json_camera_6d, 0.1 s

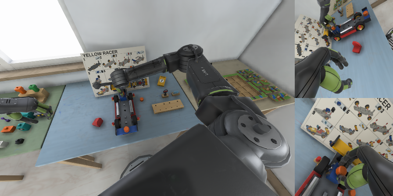R -161 -33 623, -1 62 79, -30 -75 59, 20, tips 15 29 124, 24 64 125, 7 66 125, -10 43 57, -22 42 52. L -468 91 438, -1 62 78, -84 42 -35, 33, tips 16 -23 124, 24 -70 126, 6 -71 125, -10 -41 66, -21 -39 59. Base. Camera 579, 0 -62 -78
{"right": {"position": [-0.161, -0.033, 0.623], "rotation": [-0.955, 0.227, -0.191, -0.296, -0.752, 0.589], "gripper": 0.020, "thumb": [0.015, 0.029, 0.124], "index": [0.024, 0.064, 0.125], "middle": [0.007, 0.066, 0.125], "ring": [-0.010, 0.043, 0.057], "little": [-0.022, 0.042, 0.052]}, "left": {"position": [-0.468, 0.091, 0.438], "rotation": [0.545, 0.658, -0.519, -0.838, 0.422, -0.345], "gripper": 0.033, "thumb": [0.016, -0.023, 0.124], "index": [0.024, -0.070, 0.126], "middle": [0.006, -0.071, 0.125], "ring": [-0.010, -0.041, 0.066], "little": [-0.021, -0.039, 0.059]}, "base": [0.000, 0.000, 0.000]}

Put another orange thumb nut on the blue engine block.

{"right": {"position": [-0.159, -0.032, 0.625], "rotation": [-0.997, -0.057, 0.048, 0.074, -0.783, 0.617], "gripper": 0.006, "thumb": [0.016, 0.041, 0.121], "index": [0.023, 0.056, 0.123], "middle": [0.007, 0.059, 0.122], "ring": [-0.010, 0.043, 0.056], "little": [-0.022, 0.042, 0.051]}, "left": {"position": [-0.468, 0.091, 0.438], "rotation": [0.545, 0.658, -0.519, -0.838, 0.421, -0.346], "gripper": 0.032, "thumb": [0.016, -0.023, 0.124], "index": [0.024, -0.070, 0.126], "middle": [0.006, -0.071, 0.125], "ring": [-0.010, -0.041, 0.066], "little": [-0.021, -0.039, 0.059]}, "base": [0.000, 0.000, 0.000]}
